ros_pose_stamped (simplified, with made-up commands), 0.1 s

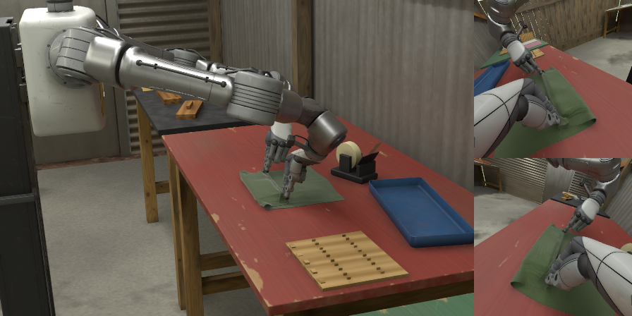R 584 -114 28, -32 2 -95, 7 100 0, 0, tips 17 42 136, 18 56 136, 7 48 68, -11 47 60. L 599 107 29, -33 2 -95, 7 100 0, 0, tips 18 -46 135, 18 -58 136, 7 -49 68, -12 -47 60. Base. Camera 49 -1749 680, 23 92 -31, 97 -25 -4
right_pose: {position: {x: 0.5843, y: -0.1144, z: 0.0281}, orientation: {x: -0.032, y: -0.986, z: -0.005, w: 0.163}}
right_gripper: {position: 0.0000}
right_thumb: {thumb_x: 0.0170, thumb_y: 0.0419, thumb_z: 0.1355}
right_index: {index_x: 0.0179, index_y: 0.0560, index_z: 0.1358}
right_middle: {middle_x: 0.0068, middle_y: 0.0483, middle_z: 0.0679}
right_ring: {ring_x: -0.0108, ring_y: 0.0470, ring_z: 0.0600}
left_pose: {position: {x: 0.5990, y: 0.1071, z: 0.0286}, orientation: {x: -0.033, y: -0.986, z: -0.005, w: 0.165}}
left_gripper: {position: 0.0000}
left_thumb: {thumb_x: 0.0178, thumb_y: -0.0463, thumb_z: 0.1349}
left_index: {index_x: 0.0178, index_y: -0.0579, index_z: 0.1363}
left_middle: {middle_x: 0.0067, middle_y: -0.0488, middle_z: 0.0677}
left_ring: {ring_x: -0.0116, ring_y: -0.0471, ring_z: 0.0600}
base: {forward: 0.0000, left: 0.0000, turn_left: 0.000}

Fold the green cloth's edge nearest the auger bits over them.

right_pose: {position: {x: 0.5851, y: -0.1148, z: 0.0274}, orientation: {x: -0.033, y: -0.987, z: -0.005, w: 0.157}}
right_gripper: {position: 0.0004}
right_thumb: {thumb_x: 0.0219, thumb_y: 0.0796, thumb_z: 0.1176}
right_index: {index_x: 0.0248, index_y: 0.0213, index_z: 0.1169}
right_middle: {middle_x: 0.0068, middle_y: 0.0482, middle_z: 0.0676}
right_ring: {ring_x: -0.0108, ring_y: 0.0471, ring_z: 0.0600}
left_pose: {position: {x: 0.5997, y: 0.1073, z: 0.0281}, orientation: {x: -0.033, y: -0.987, z: -0.004, w: 0.158}}
left_thumb: {thumb_x: 0.0225, thumb_y: -0.0808, thumb_z: 0.1174}
left_index: {index_x: 0.0247, index_y: -0.0223, index_z: 0.1171}
left_middle: {middle_x: 0.0068, middle_y: -0.0483, middle_z: 0.0675}
base: {forward: 0.0001, left: -0.0002, turn_left: 0.000}
